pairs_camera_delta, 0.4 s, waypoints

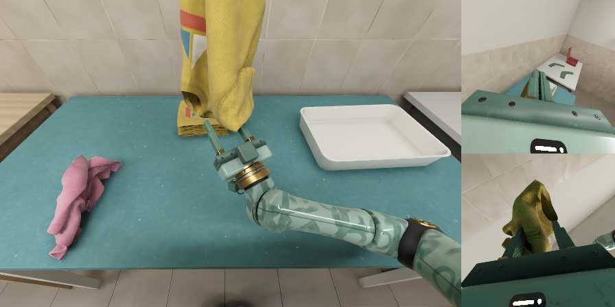R -20 -70 402, -47 -85 23, -86 38 -34, 56. L -30 -397 114, 85 -27 45, 50 65 -57, 2. Base. Head 0 49. Camera 491, 0 -66 -75

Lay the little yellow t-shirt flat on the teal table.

R: position x=+0 y=-11 z=+3 | L: position x=+0 y=+0 z=+0 grip=+1 | base forward=+0 left=+0 turn_left=+0.0 | head pan=-0.1 tilt=+0.0
